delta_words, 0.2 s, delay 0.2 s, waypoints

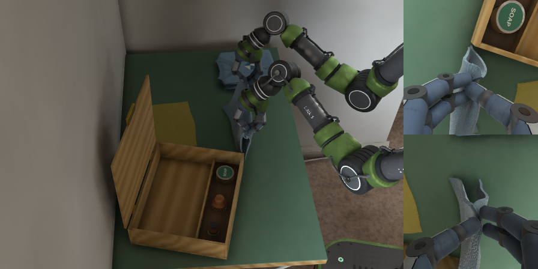R 125 1194 1304, -11 99 -6, 98 11 17, 0, tips 0 2 140, 12 18 146, -12 20 145. L 125 1195 1086, -10 100 -2, -99 -10 -4, 0, tips 0 2 142, 12 -8 144, -12 -6 145. Base. Camera 1349, -1 75 66, 100 1 0

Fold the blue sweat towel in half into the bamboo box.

R left 30 up 70 near 40 tipnear 1 tipleft 1t500511494i500484494m500487495 L left 30 up 70 near 40 tipleft 1t500485491i500511495m500515493 B500500500
